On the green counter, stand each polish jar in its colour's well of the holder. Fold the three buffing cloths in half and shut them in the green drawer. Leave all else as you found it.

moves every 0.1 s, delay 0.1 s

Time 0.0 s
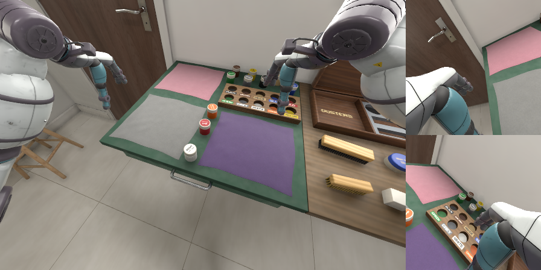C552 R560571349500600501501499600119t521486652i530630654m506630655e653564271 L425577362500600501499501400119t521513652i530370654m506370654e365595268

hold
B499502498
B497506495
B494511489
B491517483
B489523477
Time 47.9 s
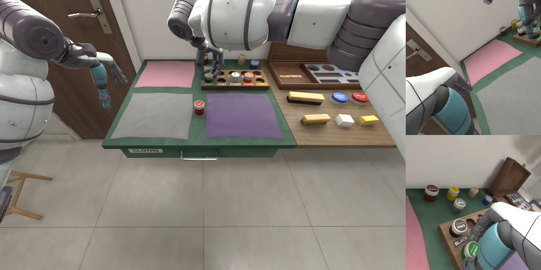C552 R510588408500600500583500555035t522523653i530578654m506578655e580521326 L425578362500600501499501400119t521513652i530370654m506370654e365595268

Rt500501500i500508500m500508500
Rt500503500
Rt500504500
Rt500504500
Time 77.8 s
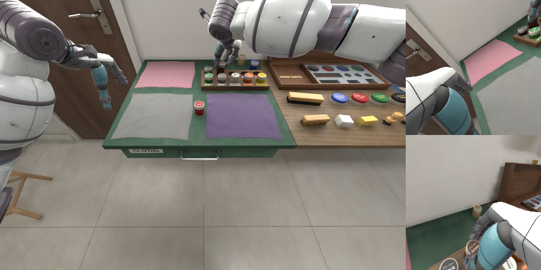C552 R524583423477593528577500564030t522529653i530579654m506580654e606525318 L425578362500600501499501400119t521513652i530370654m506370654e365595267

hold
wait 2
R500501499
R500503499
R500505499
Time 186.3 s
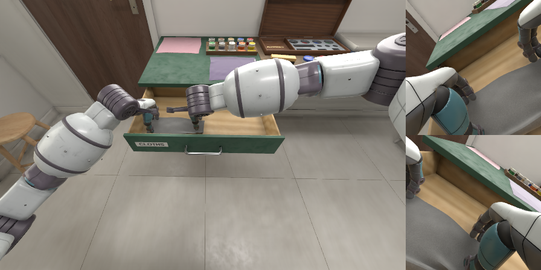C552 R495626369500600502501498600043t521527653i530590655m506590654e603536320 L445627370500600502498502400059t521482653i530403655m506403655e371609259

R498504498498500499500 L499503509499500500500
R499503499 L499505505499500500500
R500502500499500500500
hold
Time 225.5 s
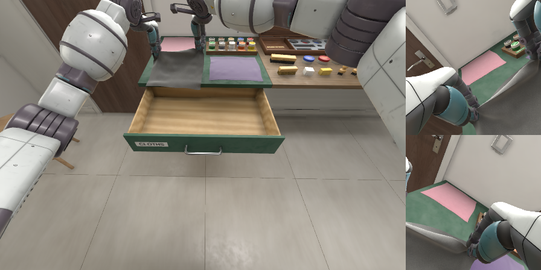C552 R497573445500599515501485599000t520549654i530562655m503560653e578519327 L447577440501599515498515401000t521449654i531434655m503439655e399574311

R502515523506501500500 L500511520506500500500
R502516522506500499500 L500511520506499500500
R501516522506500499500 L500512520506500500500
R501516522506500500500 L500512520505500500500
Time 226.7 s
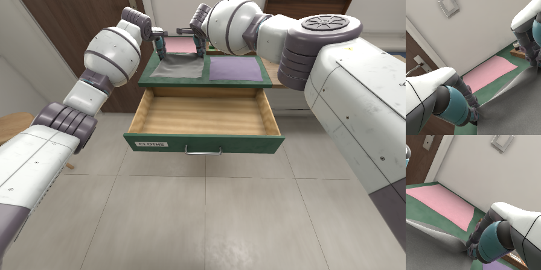C552 R498589468501596529501471596000t520549654i530561655m504560653e560533329 L448588461501596530498530405000t521449654i531434655m503439655e410576315

R501504506 L499503505501500500500
R501502503501500500500
R501501501 L499501501
hold
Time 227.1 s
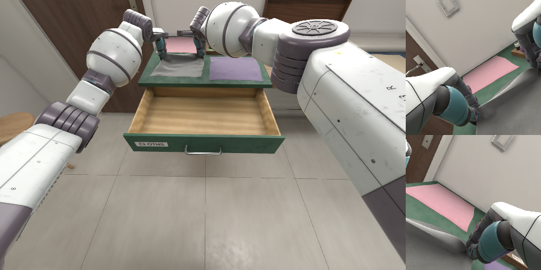C552 R498591470501595530502470595000t520549654i530561655m504560653e556535329 L448589463501595531498531405000t521449654i531434655m503439655e411576316

hold
hold
Rt505536483i498478489m503492495 Lt505464483i498523489m504510494
Rt503517492i499498498m502502498 Lt503484492i498508495m503499497
Rt501494498i499513500m501515500 Lt501508499i500491499m501485500
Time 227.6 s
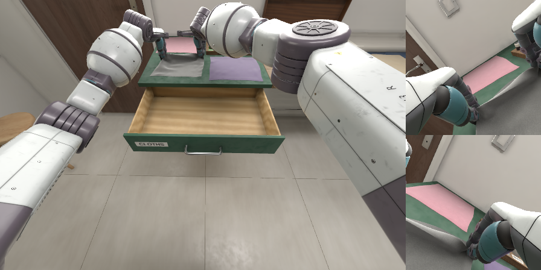C552 R498591470501595531502469595000t520549654i530562655m504560653e556535329 L448589463501595531498531405000t521449654i529433655m505438655e412576316

Rt501485500i500519500m501515500 Lt500516499i502486499m500482499
Rt501482501i500519499m501520502 Lt499519500i501485499m500481500
Rt500487501i500512500m501512502 Li500490500m500490500
Rt500496500i500504500m500506501 Lt500505500i500497500
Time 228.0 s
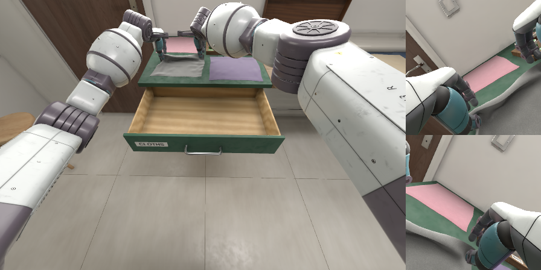C552 R498591470501595531502469595025t521535653i530581654m506580654e556535329 L448589463501595531498531405025t521464653i530419654m506419654e411576316

Ri500499500 Li500501501m500501501
Rm500499500 Lt500499501
Ri500499500
hold
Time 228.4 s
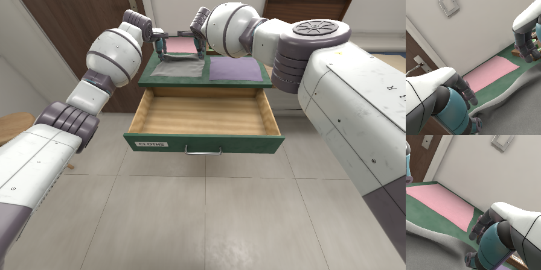C552 R498591470501595531502469595028t521534653i530582654m506582654e556535329 L448589463501595531498531405029t521467653i530418655m506418655e411576316

Lt500499500
R500498499 L500499499
R500496498 L499497498
R500492497499500500500 L499494497499500500500
R500489494498500500500 L499491495498500500500e495493500
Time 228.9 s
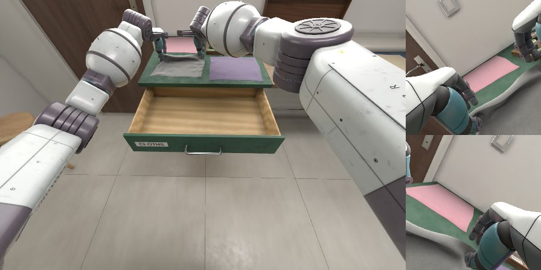C552 R498590470501595531502469595028t521534653i530582654m506582655e557535329 L448588462501595531498531405027t521466653i530418655m506418655e411576316

R499487491497500500500 L499489493497500500500
R500487487496500500500 L497488489497500500500
R499489483495500500500 L498490487496500500500
R498491479495500500500 L496492485495500500500
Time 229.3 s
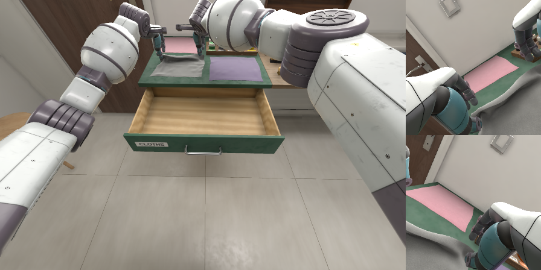C552 R498585466501596527502473596028t521534653i530582654m506582655e560531329 L447585459500596527499527404027t521466653i530418655m506418655e409574316

R498495477494500500500 L496495483494500500500
R499499477493500500500 L495498482493500500500
R498501477493500501500 L496502482493500500500
R497503477493500501500 L496504483493500500500
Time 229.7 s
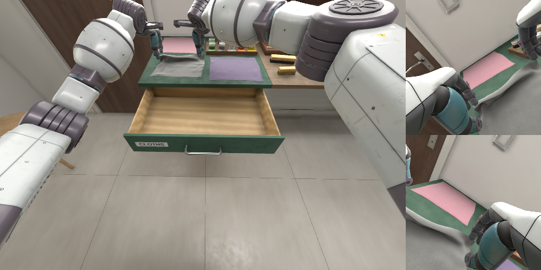C552 R497583456501598519502481598028t521534653i530582654m506582655e567527329 L445583452500598520499520402027t521466653i530418655m506418655e405574314

R498504476493500500500 L496506483493500500500
R498504477493500500500 L496506484493500500500
R498506477493500500500 L496507483493500500500
R498508478493500500500 L497508483493500500500
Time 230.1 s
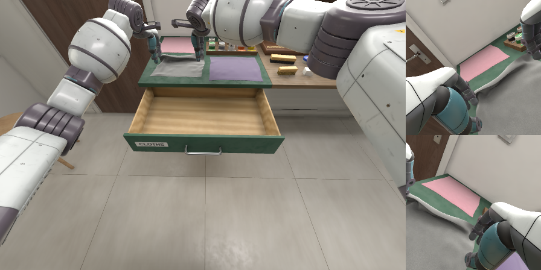C552 R496585446501599511502489599028t521534653i530582654m506582655e573526328 L444585445500599511499511401027t521466653i530418655m506418655e403575313

R498510479493500500500 L498509484494500500500
R498510480494500500500 L499509486495500500500
R499511482495500500500 L498509487495500500500
R500510485e507499499 L499508489496500500500
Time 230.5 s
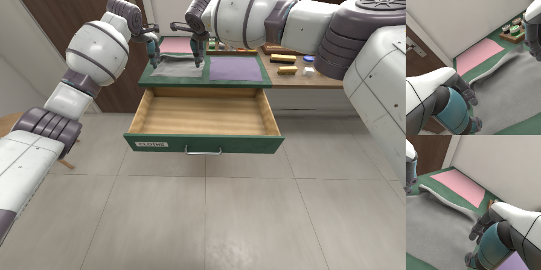C552 R496589438501600503502497600028t521534653i530582654m506582655e577526328 L443589438500600504499504400027t521466653i530418655m506418655e400576311

R500509489497499500500 L499507491497500500500
R500506492 L499506494
R499505495 L499504496
hold
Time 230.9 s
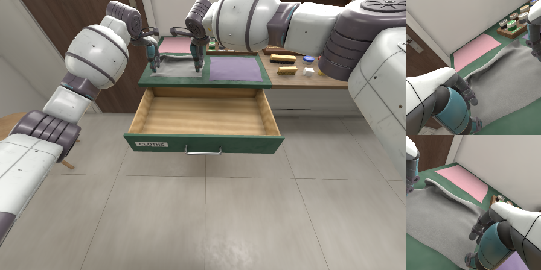C552 R496592433501600500501500600028t521534653i530582654m506582655e579526327 L443592435500600500499500400027t521466653i530418655m506418655e399578310

R500501500
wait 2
R498503499 L501503501
R497507499499501501500 L502507502499501501500
R496510498 L502509502
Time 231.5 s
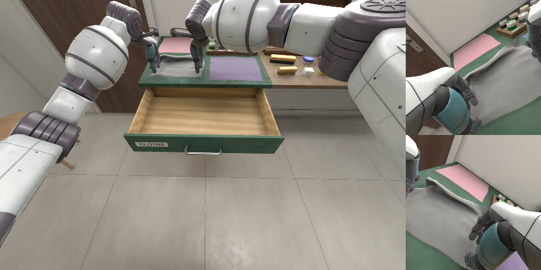C552 R495593433501600500501500600028t521534653i530582654m506582655e579527327 L443592435500600500499500400027t521466653i530418655m506418655e399578309

R496509499 L502508503
R497505499 L501506502
hold
R500500500
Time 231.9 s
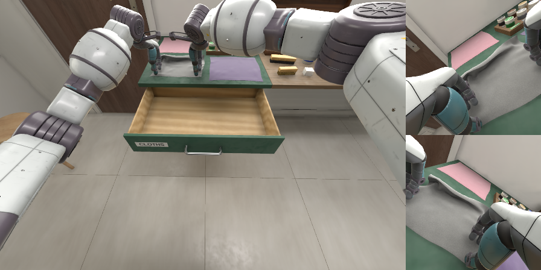C552 R494596432500600499502501600028t521534653i530582654m506582655e578528327 L444596436499600499498499400027t521466653i530418655m506418655e400579310

hold
hold
R500501500
R500502500 L500501500
R500503500 L500503500
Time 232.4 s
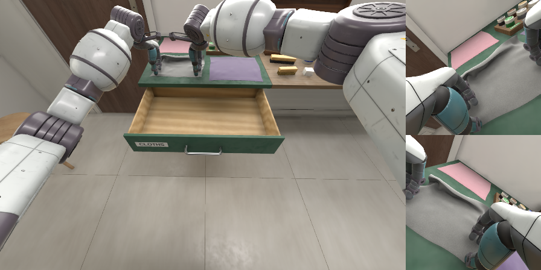C552 R494597432500600499502501600028t521534653i530582654m506582655e578528327 L444596436499600499498499400027t521466653i530418655m506418655e400579310

R500503500 L500504500
R500503500 L500504500
R500503500 L500503500
R500503500 L500503500
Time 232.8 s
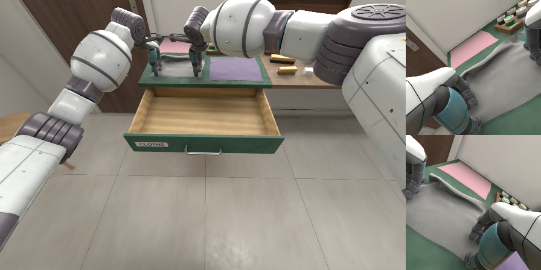C552 R494598432500600499502501600028t521534653i530582654m506582654e578529327 L443597436499600499498499400027t521466653i530418655m506418655e400580309

R500504500 L500504499
hold
hold
hold
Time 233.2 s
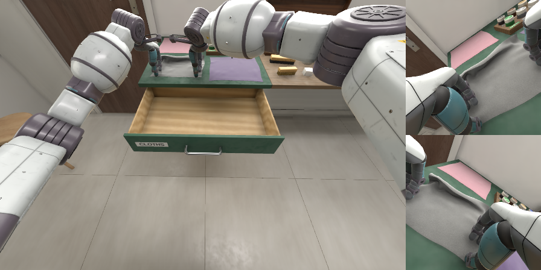C552 R494598433500600500502500600028t521534653i530582654m506582654e578529328 L443597436499600500498500400028t521466653i530418655m506418655e400580309

hold
Rt500503500i500498500m500497500 L500504500t500496500i500504500m500504500
Rt500504500i500496500m500495500 Lt500494500i500506500m500506500
L500505500
Rt500504500i500495500m500495500 Lt500495499i500503499m500506499
R500504499t500504500i500495500m500500499 Lt500495500m500506500
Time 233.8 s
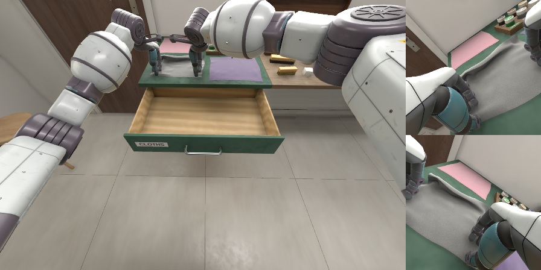C552 R494598433500600500502500600022t522537653i530579654m506579655e578529328 L443597436499600500498500400019t522461653i530420656m506423655e400580309

Ri500496500 L500505499m500506500
Rt500504500i500495500 L500504499t500497500m500505500
Rt500504500i500499500m500501501 Lt500495500i500501500m500501499
Lt500495500
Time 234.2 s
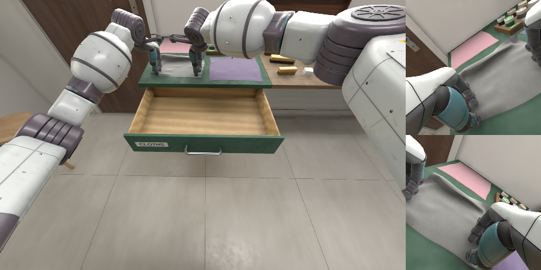C552 R494598433500600500502500600016t522541653i530576655m506579654e578529328 L443597436499600500498500400012t522457653i530421654m506427655e400580309

Rt500504500 Lt500495500
Rt500504500 Lt500494500
Lt500494499
Rt500504500 Lt500497499i500501500
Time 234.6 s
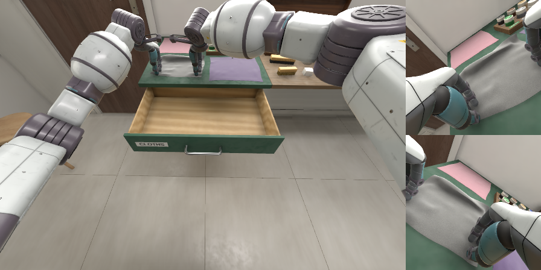C552 R494598433500600500502500600013t522546653i530577655m506580655e578529328 L444597435499600499498499400009t522453654i530421655m506427654e400580309

Rt499504500 L499505502t501484494i500511497m500505498
Lt503470487i499520493m501510496
Rt500504500 L500504501t505461482i499526490m501513495
Rt500504500 Lt504470485
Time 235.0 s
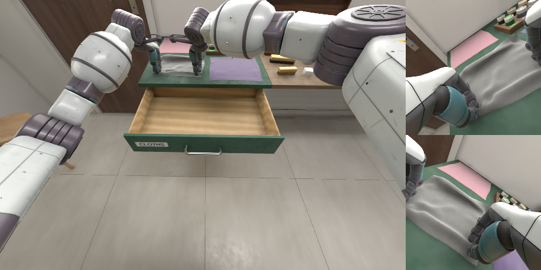C552 R494598433500600500502500600009t521549653i530577655m506580655e578529328 L443598436500600499498499400000t522441650i529429653m506431653e400580309

Rt500504500m500501500 L500502500t504476487
R500504500t500504500i500498500m500499500 L500503501t505476487
Rt501514495i500489497m500494498 L500504501
Rt503528487i499480492m500489496
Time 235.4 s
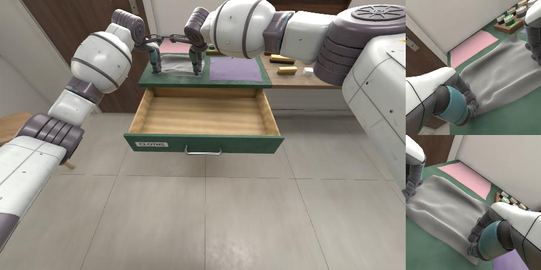C552 R494598433500600500502500600007t522552654i530577655m506580655e578529328 L443598436499600499498499400000t521438649i530428653m506435652e400580309

Rt505536481i499473489m501487495
Rt504531483i499477490
hold
Rt505526486
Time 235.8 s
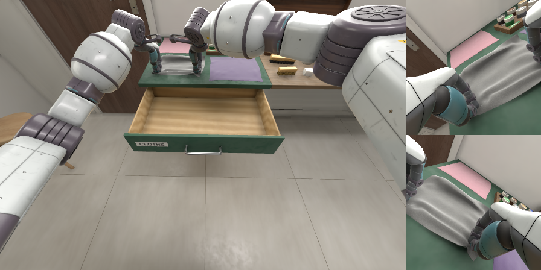C552 R494598433500600499502501600000t521563650i529571654m506572652e578529328 L443598436500600500498500400000t521438649i530428653m506435652e400580309

hold
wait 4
R500501500 L500501499
R500497498 L500498498
R501492497 L500492497i499520492
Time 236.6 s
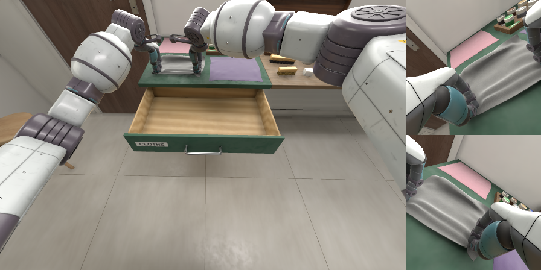C552 R494598432500600499502501600000t519563649i529572654m506571652e578529328 L443598436500600499498499400000t521438649i530428653m506435652e400580309

R501487495 L500487495
R501482492 L501482492
R501480488i500477490 L501481489i500521491
R501478486 L501478486
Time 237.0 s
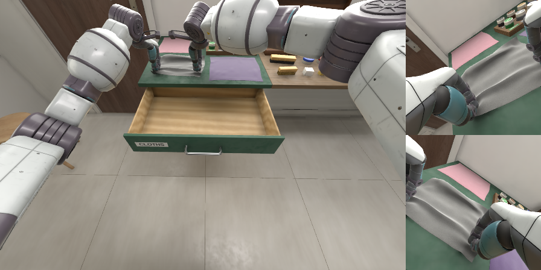C552 R494593430500600499502501600000t519563649i529572654m506571652e580526327 L444594433499600499498499400000t521438649i529427654m506435652e399579309

R501482487t502492504i500499501m499502503 L501481486
R500489492t501488504i497498501m499500503
Ri497497500m500499502 L500498498
Ri499493499m500496500
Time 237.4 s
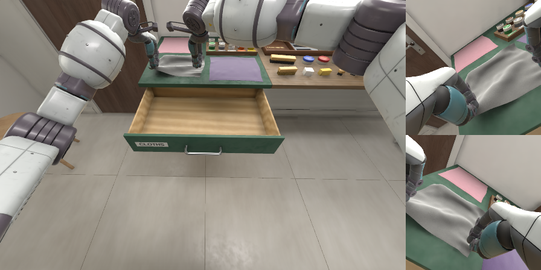C552 R494586426500600500502500600000t520559652i531572655m506572654e584522326 L444586429499600500498500400000t521438649i530428653m506435652e397579308

Ri500494500m500494500
Ri500495500
Rt501503499i500497499m500499500
Rm500500499
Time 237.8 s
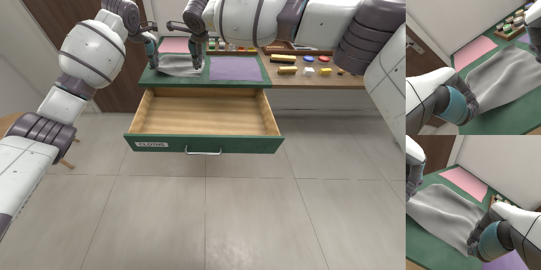C552 R494586425500600499502501600000t521551653i530566655m506567655e584522326 L444587429499600499498499400000t521438649i530428653m506435652e397578308

Ri500498499
Rt501504499i500497499
Rt501502499 Lt505477488i499520492
Rt501494500i500504500m500507501 Lt503494496i500509496m500497500
Rt500483501i500513500m500516501 Lt501520503i500494500m500489501
